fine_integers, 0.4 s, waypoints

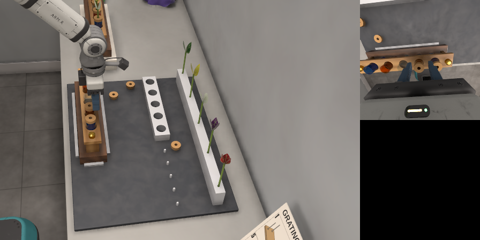R 524 65 168, 0 1 -100, 0 -100 -1, 43. Base. Camera 480 -999 1154, 21 68 -70, 98 -20 9
52398,6472,16834,-31359,-20,-18,4329,0,0,0

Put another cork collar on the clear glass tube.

67152,1243,11662,-31365,-18,4,4329,-2,1,0
